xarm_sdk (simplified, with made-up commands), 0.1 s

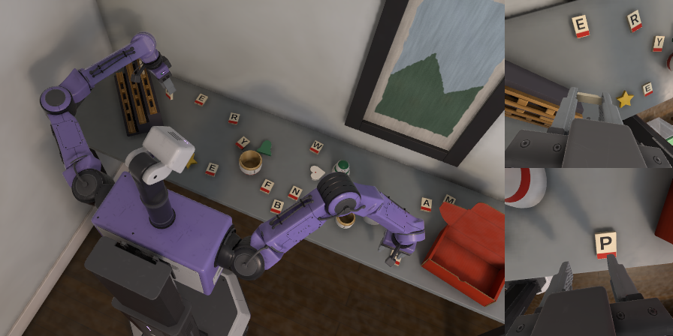R 369 -623 63, 2 2 -100, 5 -100 -2, 54. L 574 308 188, 4 -28 -96, -46 -86 23, 35. Base. Camera -309 -397 1595, 44 18 -88, 41 -91 2
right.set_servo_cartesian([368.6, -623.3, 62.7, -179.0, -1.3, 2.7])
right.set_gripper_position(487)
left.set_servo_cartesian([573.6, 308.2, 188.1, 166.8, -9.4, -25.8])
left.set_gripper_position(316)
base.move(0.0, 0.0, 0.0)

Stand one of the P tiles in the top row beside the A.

right.set_servo_cartesian([365.2, -653.5, 46.0, -179.8, -0.3, -0.8])
left.set_servo_cartesian([586.4, 366.2, 192.0, 171.4, -17.2, -34.4])
left.set_gripper_position(226)
